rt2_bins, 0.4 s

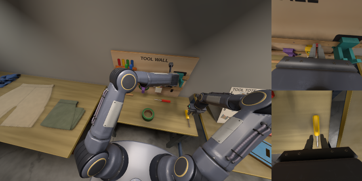R 478 -388 836, 0 0 -100, 3 -100 0, 25. L 660 -130 1062, 82 1 -57, -1 -100 -3, 7. Base. Camera 50 11 1548, 64 11 -76, 17 -99 0

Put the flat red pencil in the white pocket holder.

0 127 128 120 128 128 128 162 128 129 113 128 128 128 255 128 128 128
